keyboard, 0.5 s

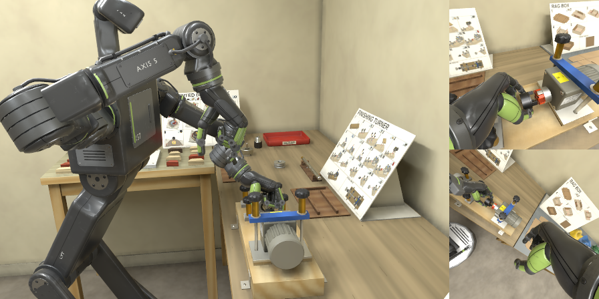R -28 239 751, -34 94 -3, 94 34 8, 26, tips 15 18 124, 15 75 126, 7 44 74, -10 40 66, -22 39 60. L 101 493 964, 8 83 -56, -100 6 -5, 20, tips 15 -22 124, 15 -69 125, 7 -45 63, -10 -43 56, -22 -42 51. Base. Camera 1407, -1 29 96, 100 5 0

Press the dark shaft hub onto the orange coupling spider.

L> d2 f1 s10 l1 x15
